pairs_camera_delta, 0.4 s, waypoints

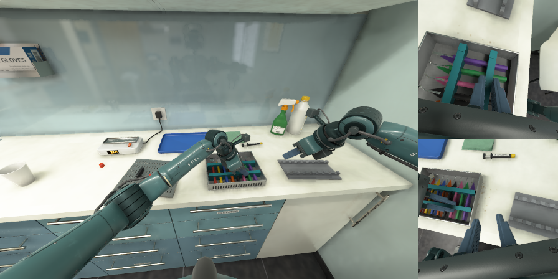R 291 53 499, -24 43 87, 89 -26 37, 30. L 146 131 575, 59 63 50, 9 57 -82, 13. Base. Head -1 34. Camera 468, 0 -83 -55

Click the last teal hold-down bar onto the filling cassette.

R: position x=+0 y=+0 z=+0 | L: position x=+1 y=+0 z=+0 grip=+15 | base forward=+0 left=+0 turn_left=+0.0 | head pan=+0.1 tilt=-0.1
